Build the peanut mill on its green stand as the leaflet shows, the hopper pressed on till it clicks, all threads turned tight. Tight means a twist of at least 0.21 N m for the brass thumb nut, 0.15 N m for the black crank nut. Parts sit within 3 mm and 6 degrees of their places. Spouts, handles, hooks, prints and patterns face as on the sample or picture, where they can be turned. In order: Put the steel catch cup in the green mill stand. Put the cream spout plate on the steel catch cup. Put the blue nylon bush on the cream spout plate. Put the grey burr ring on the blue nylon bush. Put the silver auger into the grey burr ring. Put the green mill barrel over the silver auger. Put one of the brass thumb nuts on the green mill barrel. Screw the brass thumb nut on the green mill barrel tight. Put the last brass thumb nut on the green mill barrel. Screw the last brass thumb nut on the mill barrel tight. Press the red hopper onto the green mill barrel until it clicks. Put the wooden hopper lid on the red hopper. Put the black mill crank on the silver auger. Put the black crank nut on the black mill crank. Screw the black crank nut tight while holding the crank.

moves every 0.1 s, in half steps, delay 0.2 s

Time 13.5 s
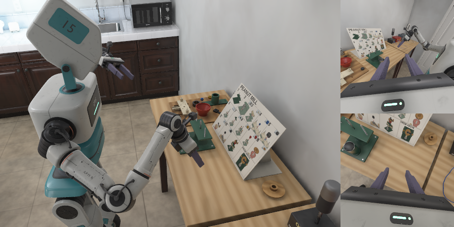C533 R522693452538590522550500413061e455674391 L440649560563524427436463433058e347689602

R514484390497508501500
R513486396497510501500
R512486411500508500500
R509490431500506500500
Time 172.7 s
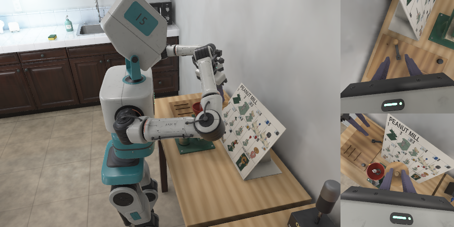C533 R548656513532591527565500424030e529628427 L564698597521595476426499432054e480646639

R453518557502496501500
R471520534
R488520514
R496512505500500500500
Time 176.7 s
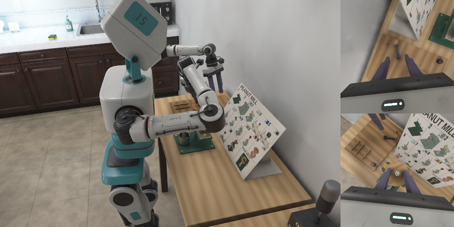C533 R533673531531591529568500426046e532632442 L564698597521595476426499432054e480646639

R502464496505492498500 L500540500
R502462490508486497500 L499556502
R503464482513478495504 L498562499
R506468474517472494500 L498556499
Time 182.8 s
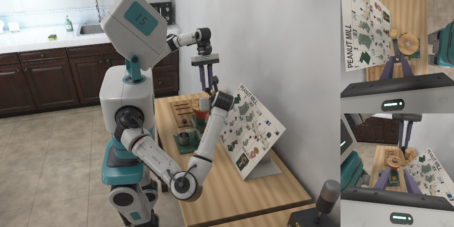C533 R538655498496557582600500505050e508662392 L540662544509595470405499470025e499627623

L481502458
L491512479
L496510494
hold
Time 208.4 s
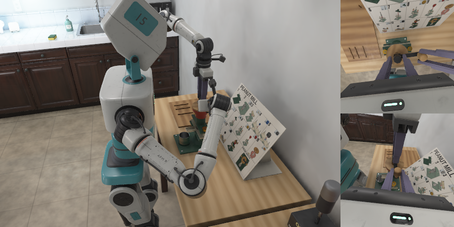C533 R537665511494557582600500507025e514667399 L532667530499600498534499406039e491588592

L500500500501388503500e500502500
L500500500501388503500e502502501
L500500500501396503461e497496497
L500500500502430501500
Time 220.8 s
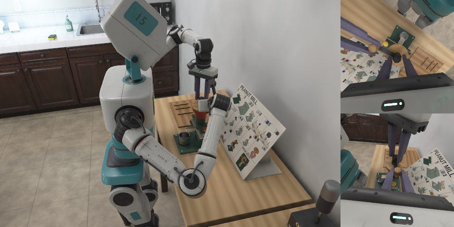C533 R537665511494557582600500507025e514667399 L532667530499600499415500553039e506608601

L500500500500390500500
L500500500499388502500e477468493
L500500500501388503500
L501498498501390503500
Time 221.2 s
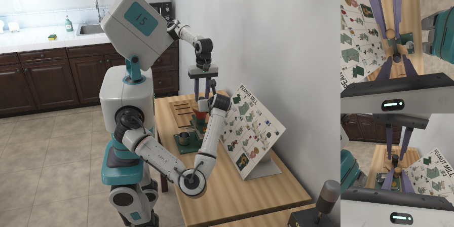C533 R537665511494557582600500507025e514667399 L532667530499600498404499473039e502602599

L501500498502390501500e474468485
L500500500502390501500
L498500499501390503500
L500500500501390503500e472466478
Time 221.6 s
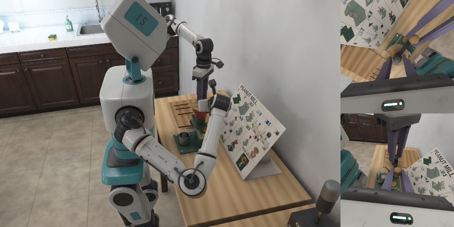C533 R537665511494557582600500507025e514667399 L532667530499600498456498410039e497595597

L502500501502390501500
L500498500502390501500
L497500501501388503500e486486488
L500500500501388503500e496498498
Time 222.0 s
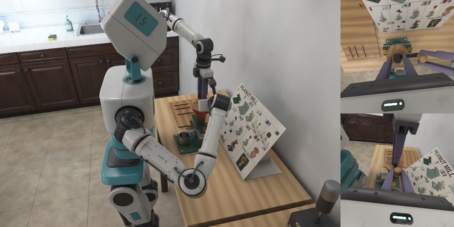C533 R537665511494557582600500507025e514667399 L532667530499600498537499407039e491588592

L500500500501390503500e502500501
L500500500501390503500e500498500
L500500500502396501461e494494493
L500500500502428501500
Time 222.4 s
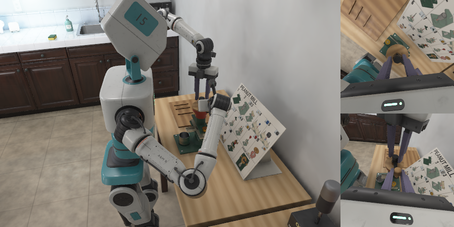C533 R537665511494557582600500507025e514667399 L532667530499600498594500465039e489586590

L500500500502464501500
L500500500500488500500
hold
hold
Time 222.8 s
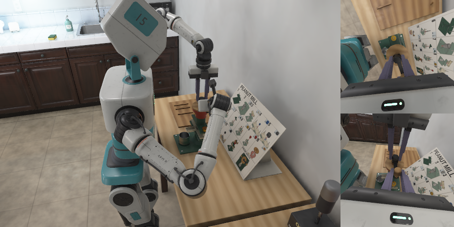C533 R537665511494557582600500507025e514667399 L532667530499600499600501510028e487584588

hold
hold
hold
L500500500500544500500
L500500500498590499500
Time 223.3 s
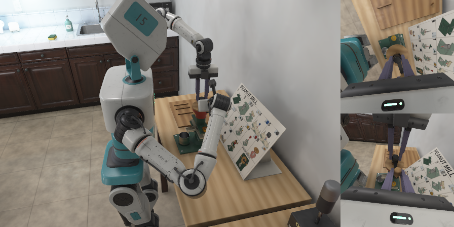C533 R537665511494557582600500507025e514667399 L532667530499600498600501510028e487584589

L500500500498606499500
L500500500498606499500
L500500500498608499500
L500500500498608499500
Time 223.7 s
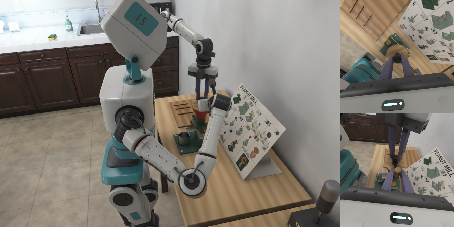C533 R537665511494557582600500508025e514667399 L532667530499600499586500449028e492589593

L500500500498606499500e521528517
L497500501498606499500
L497500501498608499500
L499500502498608499500
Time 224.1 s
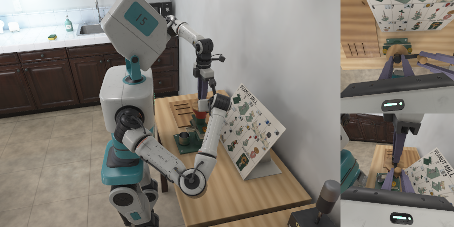C533 R537665512494557582600500508025e514667399 L532667530499600499513499401028e499597598

L499500502498608499500e519528512
L499500502498606499500
L497500501498606499500
L497500501498608499500
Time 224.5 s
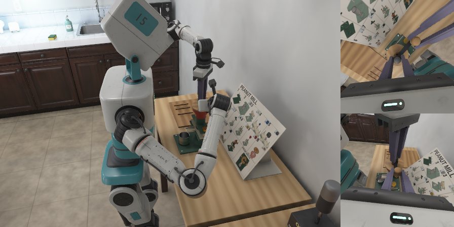C533 R537665512494557582600500507025e514667399 L533667530499600498445498417028e502602600

L499500502498608499500e516526504
L499500502498608499500
L499500502498608499500
L499500502500606500500
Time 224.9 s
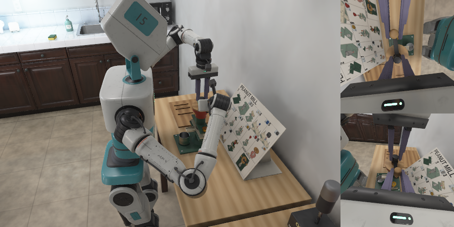C533 R537665512494557582600500507025e514667399 L532667530499600498402499482028e506609601

L499500502501606498500e513524499
L499500502499608497500
L501500503499608497500
L501500503499604497500e510520497
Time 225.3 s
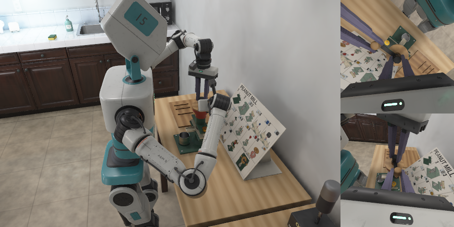C533 R537665512494557582600500507025e514667399 L532667529499600498419500558028e510615601

L501500503501586498500e503506499
L501500503501564498500e495490502
L501500503498534499500
hold
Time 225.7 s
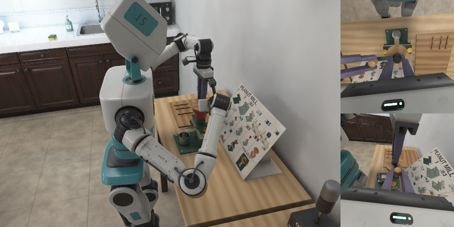C533 R537665511494558582600500507025e514667399 L532667530499600498475501597028e512619600

L501500503500502500500
hold
L501500503501504498500
L501500503499522497500
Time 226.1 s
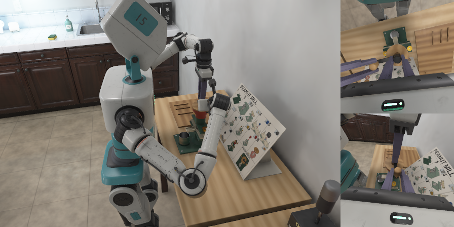C533 R537665511494558581600501507025e514667399 L532667530498600498485502599028e512618601

L501500503498538499500
L501500503500528500500
hold
hold
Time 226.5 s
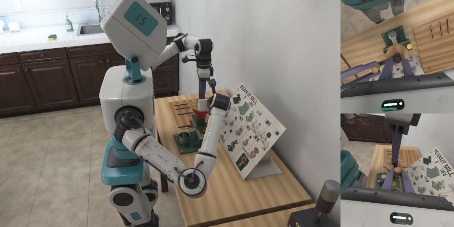C533 R537665511495558581600501506025e514667399 L532668530499600498502502600028e512619601

L500500500500500500500
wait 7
L500500500500500500514
hold
hold
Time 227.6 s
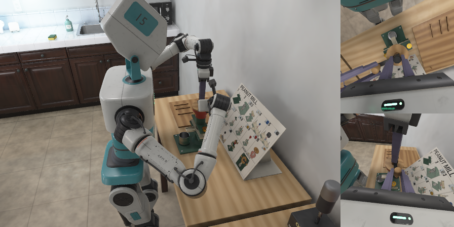C533 R537665511494557582600500507025e514667399 L532668530499600498503502600028e512619600

hold
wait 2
R498500499
R496500498
hold
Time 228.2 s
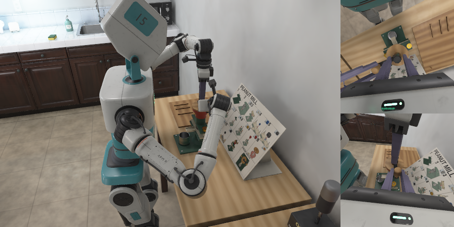C533 R537665511494557582600500507025e514667399 L532667530499600498503502600042e512619600

hold
hold
R500500500499498502536
hold
hold
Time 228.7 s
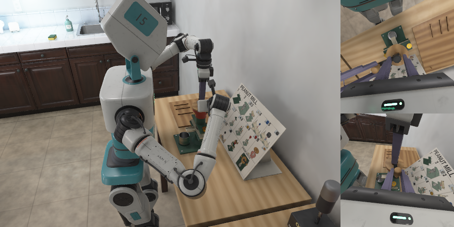C533 R537665511495557582600499507025e513667399 L532668530499600498503502600042e512619600

hold
hold
hold
R499494491 L500492500500502500518
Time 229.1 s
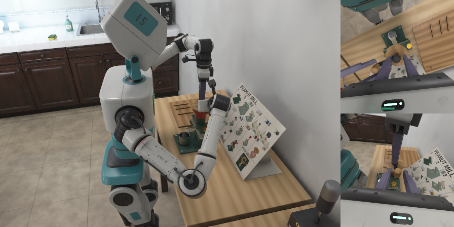C533 R537665511494557582600500508054e514667399 L532667530499600498503502600042e512619600

R502482475 L499476502e488472497
R503472450 L500460506500496500500e480460501
R505464424 L501452513501488498500e477460504
R506464410 L500458526501480498500e469460513
